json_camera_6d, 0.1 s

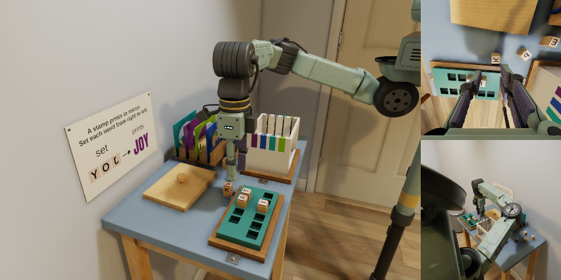R 56 66 618, 4 90 43, 34 -42 84, 34. Base. Camera 420, -3 -90 -44
{"arm": {"position": [0.056, 0.066, 0.618], "rotation": [-0.939, -0.116, 0.323, 0.341, -0.421, 0.841], "gripper": 0.034}, "base": [0.000, 0.000, 0.000]}

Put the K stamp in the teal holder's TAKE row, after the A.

{"arm": {"position": [0.044, 0.072, 0.639], "rotation": [-0.945, -0.109, 0.307, 0.324, -0.421, 0.847], "gripper": 0.034}, "base": [0.000, 0.000, 0.000]}
